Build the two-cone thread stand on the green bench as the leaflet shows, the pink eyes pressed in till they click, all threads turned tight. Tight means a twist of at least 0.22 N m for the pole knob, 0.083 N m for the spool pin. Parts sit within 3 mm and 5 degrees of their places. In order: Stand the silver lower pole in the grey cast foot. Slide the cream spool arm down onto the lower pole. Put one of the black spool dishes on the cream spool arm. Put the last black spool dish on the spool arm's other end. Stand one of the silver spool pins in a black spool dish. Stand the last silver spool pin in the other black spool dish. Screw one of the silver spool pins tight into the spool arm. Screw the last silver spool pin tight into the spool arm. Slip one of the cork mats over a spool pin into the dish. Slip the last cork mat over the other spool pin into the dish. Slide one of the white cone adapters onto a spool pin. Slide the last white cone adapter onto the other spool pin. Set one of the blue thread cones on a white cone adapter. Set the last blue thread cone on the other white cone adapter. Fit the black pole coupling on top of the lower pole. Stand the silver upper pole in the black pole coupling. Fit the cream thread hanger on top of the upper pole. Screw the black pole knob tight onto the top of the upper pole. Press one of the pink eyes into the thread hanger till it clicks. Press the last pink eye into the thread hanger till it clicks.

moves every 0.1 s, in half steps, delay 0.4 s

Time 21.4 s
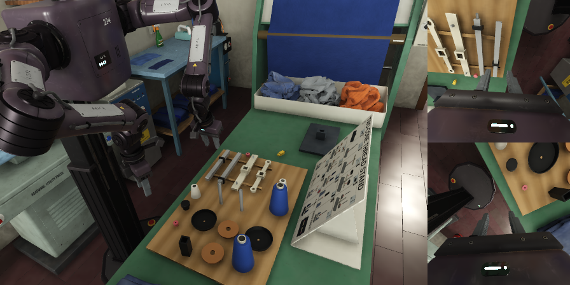C534 R430653413500600500562500421044e419548348 L486658471511597523411500545035e487536508

hold
hold
hold
hold
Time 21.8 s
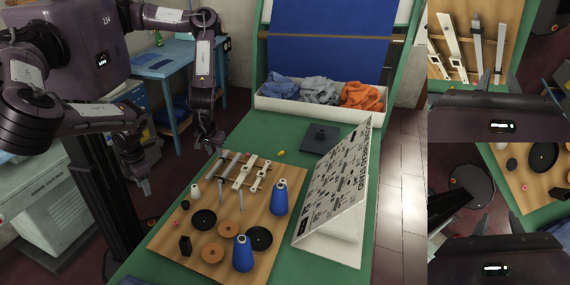C534 R430653413500600500562500421044e419548348 L487666471512597523411500546035e486550510

hold
hold
R499498504
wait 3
L498534501500502500500
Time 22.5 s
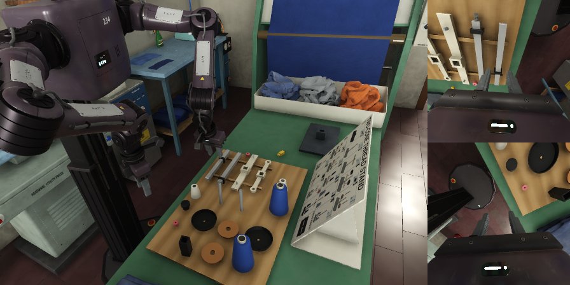C534 R430653413500600500562500421044e419548348 L487666471512597523411500546035e486550510

L497568499e486556484
L497572499e481566490
L499558503e483552489
L499540503e488532490
R497500503 L499522503500500500465
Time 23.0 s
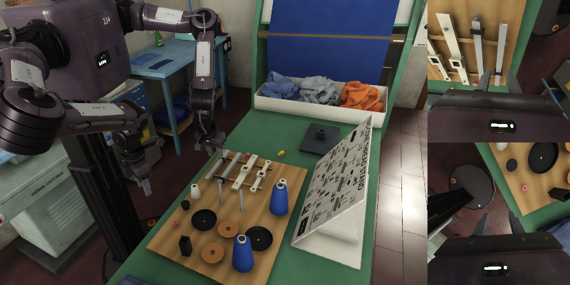C534 R430653413500600500562500421044e419548349 L487669471512597523411500546035e486552509

L499508503
hold
hold
hold
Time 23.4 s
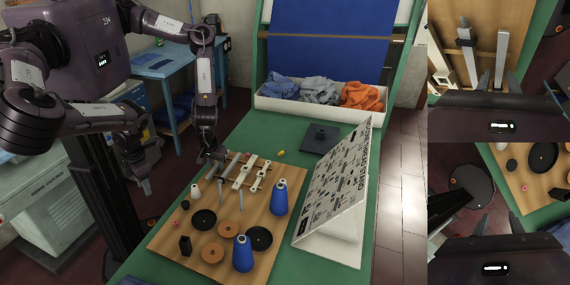C534 R430653413500600500562500421044e419548349 L487683471512597523411500546035e482563507

hold
hold
hold
R500502506 L498496501
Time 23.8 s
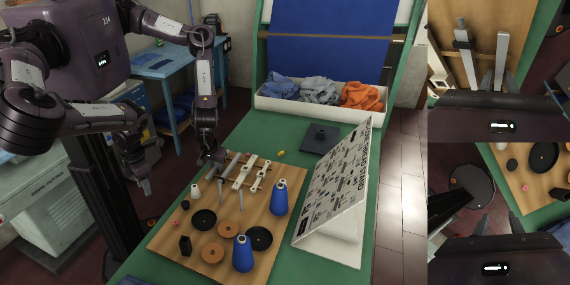C534 R430653413500600500562500421044e419548349 L487684471512597523411500546027e482564507

R506526528 L498490501
R510550552 L502480499497500499500
R512552555 L513458489491492503500
R510538545 L526438473479484508500
R506524528499500498500 L539432454468476512500
